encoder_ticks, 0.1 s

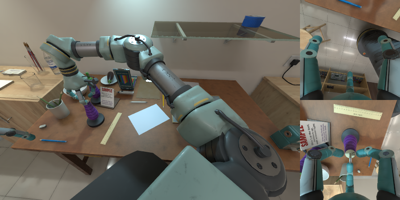R joints 103 14 -100 66 -111 108 93, 598 -80 170, 0 0 -100, -24 97 -1, 34, tips 0 -25 133, 21 13 132, -22 13 132. L joints 108 41 -94 104 -114 116 -66, 480 201 210, 0 0 -100, 0 -100 0, 142, tips 0 82 147, 71 -41 147, -71 -41 147. Torso joints 256. Base. Head -41 43. Camera 89 -54 547, 55 -48 -69, -66 -75 0
3219,2208,911,2801,787,3276,3102,34,0,-25,133,21,13,132,-22,13,132,3277,2513,977,3227,756,3363,1302,142,0,82,147,71,-41,147,-71,-41,147,256,0,0,2048,1579,2538

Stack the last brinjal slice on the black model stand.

3294,2254,909,2851,808,3335,3075,34,0,-25,133,21,13,132,-22,13,132,3278,2513,977,3228,756,3363,1302,142,0,82,147,71,-41,147,-71,-41,147,256,0,0,2048,1580,2538
